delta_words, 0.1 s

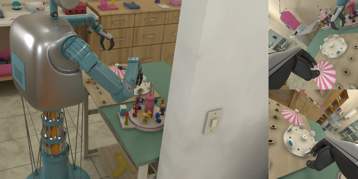R 83 973 1759, 0 100 1, 41 -1 91, 23, tips 15 28 124, 21 66 126, 5 66 125. L -125 863 2039, 3 100 3, -100 3 -2, 18, tips 15 -30 124, 21 -63 125, 4 -63 125. Base. Camera 1084, 4 50 87, 100 -7 0

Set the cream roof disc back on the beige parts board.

R left 1 away 2 tipaway 0 open 1t500500501i500499500m500499500 L left 1 down 2 away 3 tipaway 0 open 1t500500500i500500500m500500500 B512535481
